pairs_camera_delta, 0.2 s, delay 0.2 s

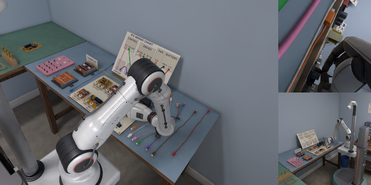R -34 66 1200, -13 -46 88, -99 -1 -15, 0, tips 24 55 154, 27 78 157, 9 64 89, -14 62 79, -31 59 72. Base. Camera 1719, 11 -74 -66

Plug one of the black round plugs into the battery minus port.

position x=-1 y=+2 z=+1 rotation rx=+0.2 ry=+0.0 rz=-0.3 thumb thumb_x=+0 thumb_y=-2 thumb_z=+0 index index_x=-1 index_y=+3 index_z=+0 middle middle_x=+0 middle_y=+0 middle_z=+0 ring ring_x=+0 ring_y=+0 ring_z=+0 little little_x=+0 little_y=+0 little_z=-1 | base forward=+0 left=+0 turn_left=+0.0
